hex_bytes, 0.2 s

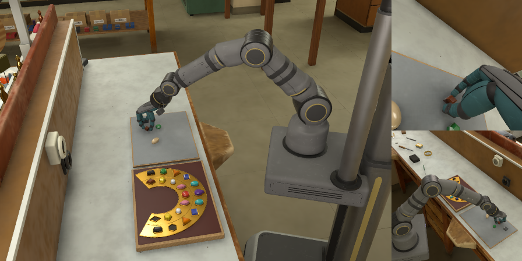R -199 795 1170, 0 100 0, -93 0 38, 8, tips 13 24 105, 13 54 106, 5 37 62. Base. Camera 808, -1 57 82, 100 3 0

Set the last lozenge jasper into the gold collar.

800800800800800800FFF7FF8387F88017C1802800800800800800800
